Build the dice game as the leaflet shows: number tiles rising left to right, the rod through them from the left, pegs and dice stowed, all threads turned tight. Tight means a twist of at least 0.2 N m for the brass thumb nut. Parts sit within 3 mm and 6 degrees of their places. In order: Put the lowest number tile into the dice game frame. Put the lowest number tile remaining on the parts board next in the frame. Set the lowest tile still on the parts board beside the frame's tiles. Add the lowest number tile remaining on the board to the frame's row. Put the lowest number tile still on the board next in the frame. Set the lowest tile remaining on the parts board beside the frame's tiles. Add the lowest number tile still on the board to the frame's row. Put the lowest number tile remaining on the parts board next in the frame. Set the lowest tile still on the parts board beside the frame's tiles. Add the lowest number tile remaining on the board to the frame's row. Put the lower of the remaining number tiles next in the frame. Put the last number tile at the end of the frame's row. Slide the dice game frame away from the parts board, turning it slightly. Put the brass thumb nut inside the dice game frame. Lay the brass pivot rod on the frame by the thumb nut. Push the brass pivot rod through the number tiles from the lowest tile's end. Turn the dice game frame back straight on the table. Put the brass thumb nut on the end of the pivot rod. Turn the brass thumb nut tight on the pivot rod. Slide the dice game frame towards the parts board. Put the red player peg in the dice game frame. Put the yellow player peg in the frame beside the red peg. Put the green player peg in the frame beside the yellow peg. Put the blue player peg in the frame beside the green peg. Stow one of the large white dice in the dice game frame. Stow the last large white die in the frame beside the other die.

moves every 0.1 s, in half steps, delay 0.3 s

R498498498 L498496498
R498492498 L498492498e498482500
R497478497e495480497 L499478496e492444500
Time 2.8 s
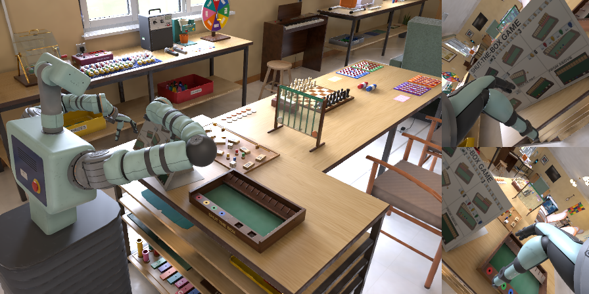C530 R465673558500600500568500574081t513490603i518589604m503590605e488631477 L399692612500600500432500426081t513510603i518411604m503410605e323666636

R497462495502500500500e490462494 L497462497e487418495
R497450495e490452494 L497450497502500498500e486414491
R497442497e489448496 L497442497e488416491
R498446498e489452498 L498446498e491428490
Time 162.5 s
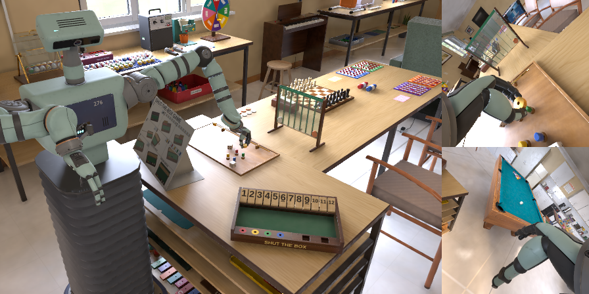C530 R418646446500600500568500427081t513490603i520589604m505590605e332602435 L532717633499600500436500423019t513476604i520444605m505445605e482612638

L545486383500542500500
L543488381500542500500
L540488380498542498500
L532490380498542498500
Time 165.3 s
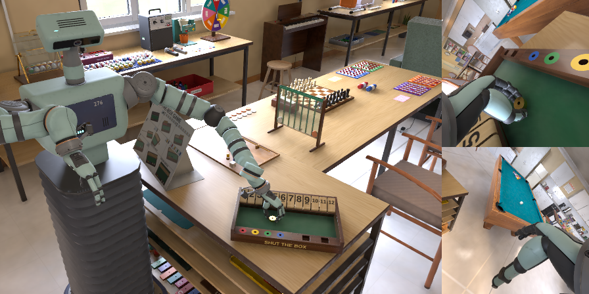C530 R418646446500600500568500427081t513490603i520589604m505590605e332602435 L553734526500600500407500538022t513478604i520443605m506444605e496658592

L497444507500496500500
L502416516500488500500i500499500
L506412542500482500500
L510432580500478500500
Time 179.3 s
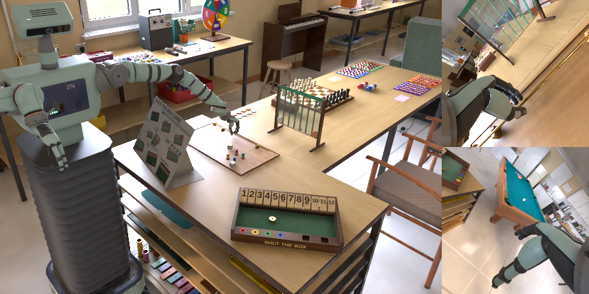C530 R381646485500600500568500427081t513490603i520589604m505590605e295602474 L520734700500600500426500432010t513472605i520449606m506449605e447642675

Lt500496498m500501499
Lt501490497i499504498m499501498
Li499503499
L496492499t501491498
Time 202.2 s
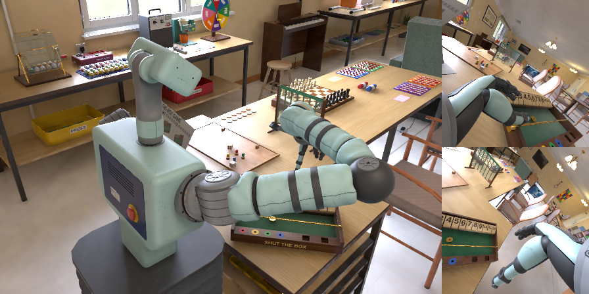C530 R568646488500600500576500566081t513490603i520589604m505590605e575602401 L501705523596521480480500402038t513486605i520435605m505436605e410674560

hold
hold
hold
hold
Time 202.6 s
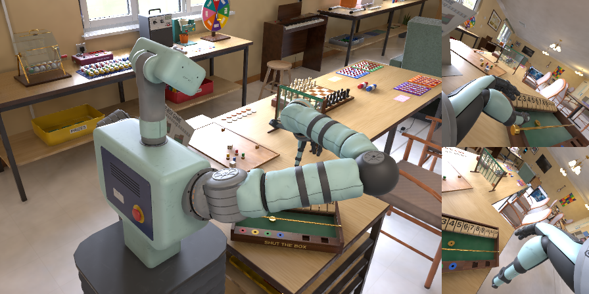C530 R568646492500600500573500568081t513490603i520589604m505590605e579602407 L499705525596521484484500401038t513486605i520435605m505436605e406674557

hold
R500502498 L500502498e490510492
R500516498e502516502 L500514498e467534475
R498530498e505530503 L498528498e455556463
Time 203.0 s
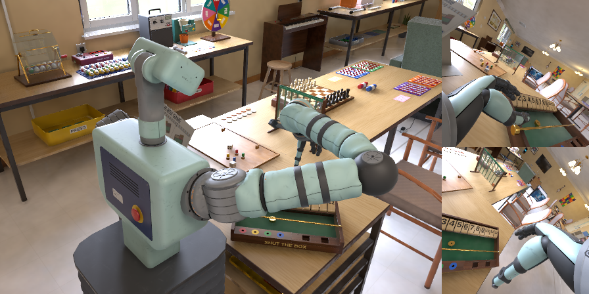C530 R568646492500600500573500568081t513490603i520589604m505590605e579602406 L499705525596521484484500401038t513486605i520435605m505436605e406674557

R498532498e505536505 L496534499500500500500e454562461
R498522500e503528503 L498524500e461552464
R498506498 Le470532466
L498498498
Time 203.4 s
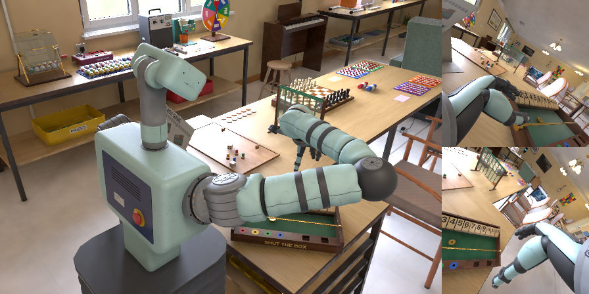C530 R568651492500600500573500568081t513490603i520589604m505590605e580606407 L499710525596521484484500401038t513486605i520435605m505436605e400680552

hold
hold
hold
R509514504500496500500t500502501i500495501m500498500 L500502500
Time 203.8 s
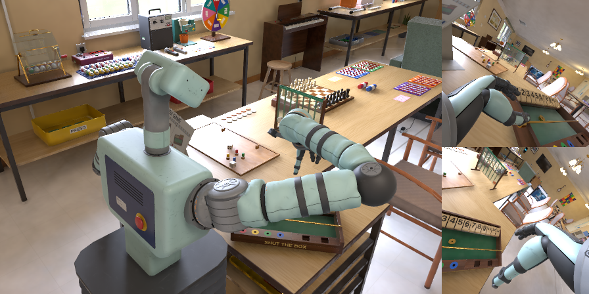C530 R568653492500600500573500568081t513490603i520589604m505590605e580609407 L499712525596521484484500401038t513486605i520435605m505436605e394688546

R519532510500492500500t500507501i500490501m500492500 L500506500
R533554517500486500500t500512501i500486501m500488500 L500510498
R546572522500480500500t500512501i500488500m500488500 L498514498
R553586525502474500500i500489500m500488500 L498518498
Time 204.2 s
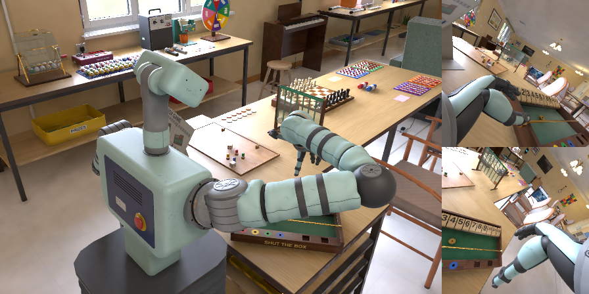C530 R570656493500600500571500570081t513490604i520585605m505588605e581610407 L499713525596521484484500401038t513486605i520435605m505436605e394688545

R556594528502468500500t500505499i500490500m500488500 L498518498
R558596528502464500500t500503498i500489500m500488500 L500518498
R558596528502464500500t500507499i500488500m500488500 L500518500
R558596528502466498500t500510500i500494500m500489500 L502518500
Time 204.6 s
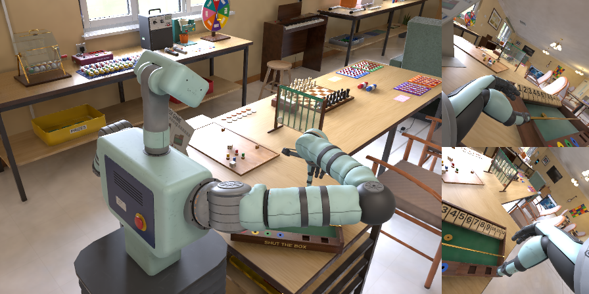C530 R580673499499600499559501581055t513504606i520570606m505573605e583622407 L499717525596521484484500401038t513486605i520435605m505436605e394689545

R556596528502466498500t500511500i500495500m500495500 L504518499500498500500
R549598524502468500500t500511500m500496500 L506516499
R539596518502474500500t500501499i500497499 L510512498
R523586511502482498500t500504499i500496499m500495499 L510506498
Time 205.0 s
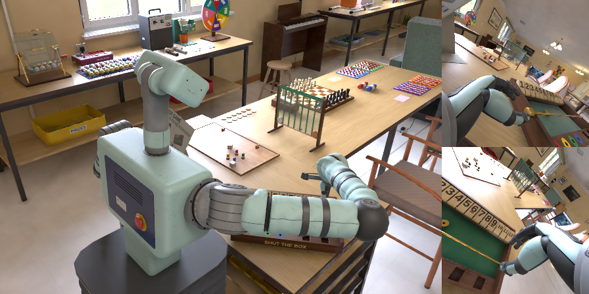C530 R593694505499600499535501594034t513512605i520558606m505558605e584636410 L500722525597521484484500401038t513486605i520435605m505436605e395690543

R509572504502488498500t500504500i500501500m500499500 L510502498
R502552502t500503500i500499500m500499499 L508500498
R500534500502498500500t500506499i500498499m500498499 L503500497
R500516498t499500500i500501500m500501500
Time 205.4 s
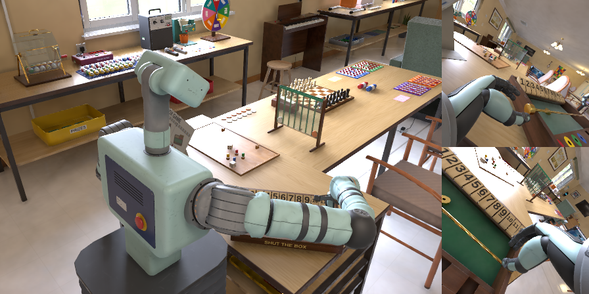C530 R600715509499600499517501598023t513519604i520554605m505555605e583649417 L502724525597521485485500401038t513486605i520435605m505436605e397692542

Rt500501501m500502501
hold
hold
hold
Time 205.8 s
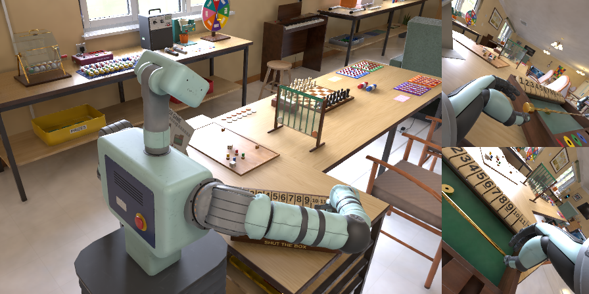C530 R601722509499600500515500599019t513523604i520555605m505554605e581655419 L503725524597521485485500401038t513486605i520435605m505436605e398693542

hold
R498494498
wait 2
R498496498
hold
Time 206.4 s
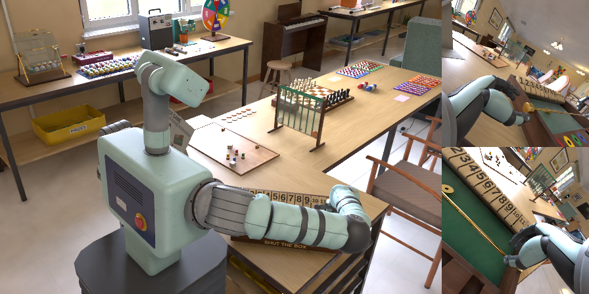C530 R601721509500600500516500599021t513523605i520556605m505556605e581654419 L503725524597521485485500401038t513486605i520435605m505436605e398693542

hold
R495510495 L512500497
R493522489500502498500 L523504495502502498500
R496524491 L527504494
R497520495e499504504 L523502495500502500500
R498512498e499502506 L512500497
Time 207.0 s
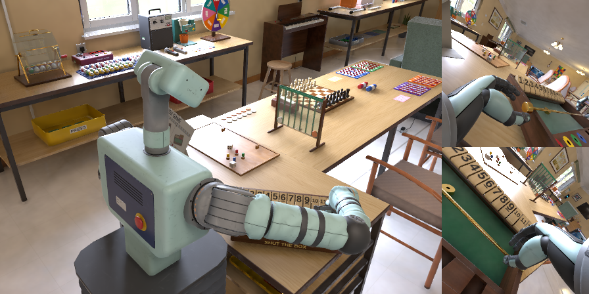C530 R600723509500600500516500599021t513523605i520556605m505556605e581655419 L505725524597521485484500401038t513486605i520435605m505436605e399694542

hold
hold
hold
Rt500507500i500496500m500495500 Lt500492500i500506500m501505501
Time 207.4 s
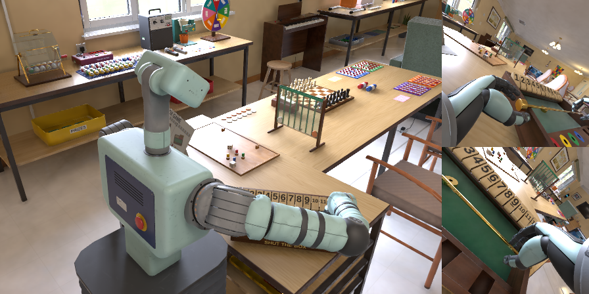C530 R600727508500600500516500599021t513523605i520556605m505556605e581656419 L509726523596520484483500401038t513486605i520435605m505436605e404696541

Lt500487500i500511500m501510501
Rt500507499i500495500m500495499 Li500513500m500512500
Rt500506499i500495500m500494499 Lt500494499i500506499m500506499
Rt500505500i500495500m500495500 Lt500498499i500501499
Rt500504500i500495500m500496500 Lt500494498i500502499m500501499
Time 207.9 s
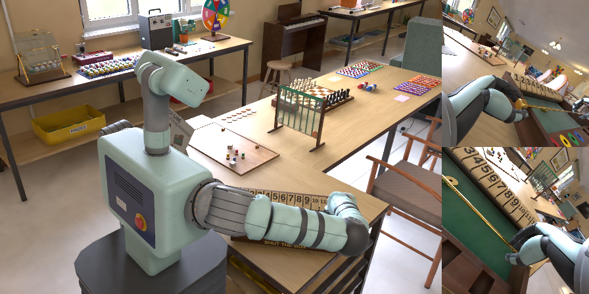C530 R600727508500600500516500599011t513528605i520553605m505552605e581656419 L509726523596520483483500401022t513477605i520443606m506442606e404696541

Rt500504500i500495500m500496500 Lt501492498i500503499m500502499
Rt500504500i500495500m500495500
R498488498t500502500i500499500m500499500 L498490500i499504499m500503499
R496474501t500506498i499497499m500498499 L496474501
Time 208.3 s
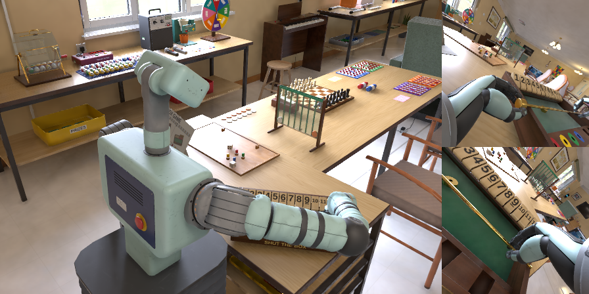C530 R600727508500600500516500599000t513534605i520547605m505546605e581656419 L509726523596520483483500401017t513475605i520445605m506445605e404696541

R481466508t500508497i499496498m500497498 L479468507
R453472517 L453472517
R433482528 L432482526
R420490535 L419492533
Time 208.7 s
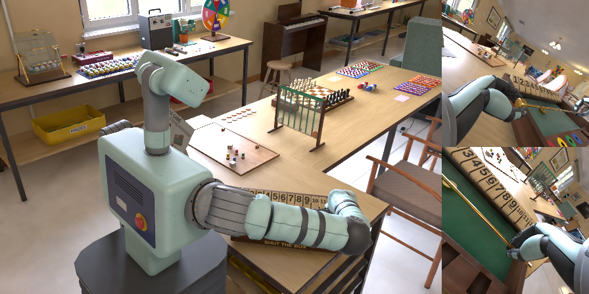C530 R599724508500600500516500599000t513536604i520545606m505544605e581655418 L509723524596521483483500401016t513474605i520445605m506446605e403695542

R412494537 L414498536
R412496537 L414498536
R414498536 L415498534
R414498536500498502500 L415498534
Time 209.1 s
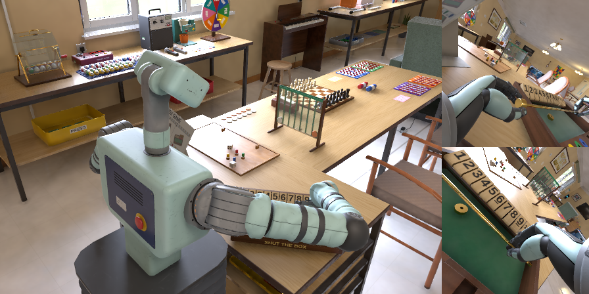C530 R584721515501600500516500599000t513537604i520544605m506543605e581655421 L493720530596521483483500401016t513475605i520445605m506446605e391686546

R414496536 L413498534500498500500
R414496536 L413498534
R413498534 L415498534
R413498534 L416498536
